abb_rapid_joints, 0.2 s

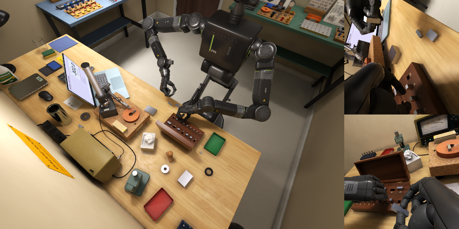R joints 48 70 -80 128 19 -20 117, 380 -115 895, 0 83 -56, 100 -5 -8, 1, tips 17 35 106, 19 56 108, 6 45 63, -10 42 56, -22 42 51. L joints 43 30 -60 105 49 -53 -37, 461 9 823, 45 -2 -89, -3 100 -4, 6, tips 15 -31 124, 16 -62 126, 6 -43 72, -10 -41 64, -21 -39 58. Torso joints 297. Base. Camera 943 254 1712, -45 -30 -84, -60 80 4
T_ROB_R: MoveAbsJ [48.2,69.6,-79.6,127.9,19.0,-20.2,116.8], vmax, fine, tool0;
T_ROB_R: g_MoveTo 0.7;
T_ROB_R: Set_thumb [17.4,34.7,105.8];
T_ROB_R: Set_index [18.8,55.6,108.0];
T_ROB_R: Set_middle [6.3,45.2,62.5];
T_ROB_R: Set_ring [-9.7,42.2,56.1];
T_ROB_R: Set_little [-21.9,41.5,50.6];
T_ROB_L: MoveAbsJ [43.1,30.1,-60.2,104.8,49.1,-52.9,-36.6], vmax, fine, tool0;
T_ROB_L: g_MoveTo 6.0;
T_ROB_L: Set_thumb [15.4,-31.3,124.2];
T_ROB_L: Set_index [15.6,-61.9,125.6];
T_ROB_L: Set_middle [6.3,-42.8,71.5];
T_ROB_L: Set_ring [-9.9,-40.8,64.0];
T_ROB_L: Set_little [-21.5,-39.4,57.8];
Set_torso [297.4];
Set_base [0.0,0.0,0.0];

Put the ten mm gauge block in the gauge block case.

T_ROB_R: MoveAbsJ [37.2,63.0,-69.5,128.0,10.6,-21.9,128.6], vmax, fine, tool0;
T_ROB_R: g_MoveTo 0.2;
T_ROB_R: Set_thumb [18.5,38.8,103.6];
T_ROB_R: Set_index [20.0,48.9,104.4];
T_ROB_R: Set_middle [6.3,44.4,63.0];
T_ROB_R: Set_ring [-9.8,42.3,55.9];
T_ROB_R: Set_little [-21.2,40.7,51.2];
T_ROB_L: MoveAbsJ [48.3,30.9,-58.7,107.2,57.6,-60.7,-35.4], vmax, fine, tool0;
T_ROB_L: g_MoveTo 10.2;
T_ROB_L: Set_thumb [15.5,-28.4,124.1];
T_ROB_L: Set_index [15.5,-63.9,125.2];
T_ROB_L: Set_middle [6.4,-43.3,73.5];
T_ROB_L: Set_ring [-9.9,-40.9,65.2];
T_ROB_L: Set_little [-21.4,-39.3,59.1];
Set_base [0.2,0.1,0.0];
